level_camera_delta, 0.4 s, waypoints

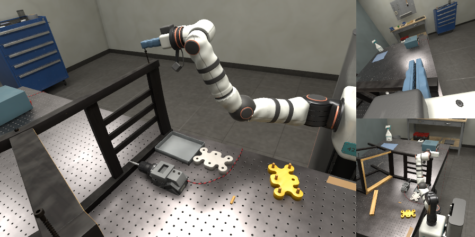R -132 232 798, -89 19 42, 43 4 90, 3. Camera 627, -5 56 82, 100 10 0

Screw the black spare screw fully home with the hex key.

R499497506483435510499
